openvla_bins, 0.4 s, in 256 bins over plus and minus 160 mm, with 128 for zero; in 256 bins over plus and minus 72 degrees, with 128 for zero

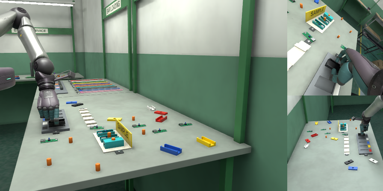R -342 111 929, 3 95 31, 37 28 -89, 13, tips 18 27 107, 17 66 108, 6 45 63, -10 43 56, -22 41 51. Base. Camera 302, -1 -98 -19

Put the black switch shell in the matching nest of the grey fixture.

129 129 127 128 128 128 0 128 128 128 128 128 128 128 128 128 128 128 128 128 128 128 128 128 128
